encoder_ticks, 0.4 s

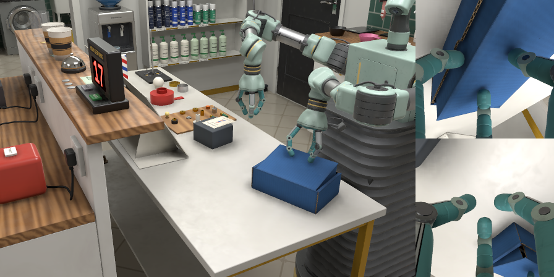R joints 120 54 -115 120 -105 97 91, 416 -271 940, 0 0 -100, -50 87 1, 24, tips 0 -20 147, 18 10 146, -17 10 147. L joints 96 13 -94 125 -141 119 152, 401 24 892, 29 11 -95, 13 98 15, 56, tips 0 37 147, 29 -17 145, -32 -20 147. Torso joints 283. Base. Camera 1263 981 1531, -43 -80 -42, -88 47 0
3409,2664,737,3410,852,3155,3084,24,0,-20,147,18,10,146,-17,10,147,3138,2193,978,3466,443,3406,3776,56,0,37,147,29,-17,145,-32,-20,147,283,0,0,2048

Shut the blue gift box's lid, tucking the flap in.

3409,2664,736,3411,852,3155,3084,24,0,-19,146,18,11,147,-17,10,147,3054,2251,1050,3373,574,3344,3659,56,0,37,147,32,-18,146,-28,-22,146,283,0,0,2048
